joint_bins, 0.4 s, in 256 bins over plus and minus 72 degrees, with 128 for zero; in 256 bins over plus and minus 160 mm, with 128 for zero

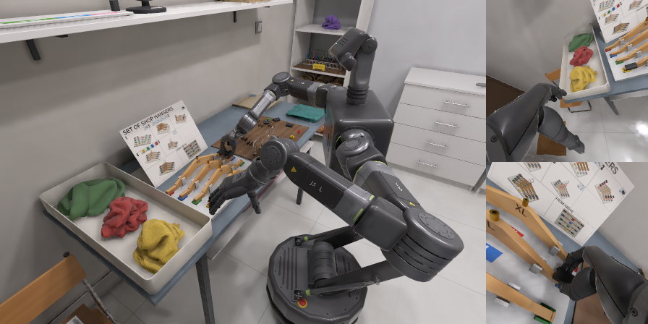R joints 92 46 -110 108 42 -73 100, 517 -226 70, 0 -1 -100, 92 -39 0, 21, tips 15 29 124, 24 65 126, 6 65 125, -10 42 56, -22 41 51. L joints 65 101 -41 131 87 -70 36, 356 382 294, 0 0 -100, -100 0 0, 96, tips 15 12 123, 21 -106 124, 4 -106 125, -13 -107 122, -28 -104 102. Torso joints 251. Base. Camera 250 896 806, 14 -81 -57, -99 -17 0

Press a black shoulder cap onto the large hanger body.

128 128 128 128 128 128 129 16 129 127 128 128 128 128 128 128 128 128 129 127 128 128 128 128 128 128 128 128 128 128 255 128 128 128 128 128 128 128 128 128 128 128 128 128 128 128 128 128 128 128
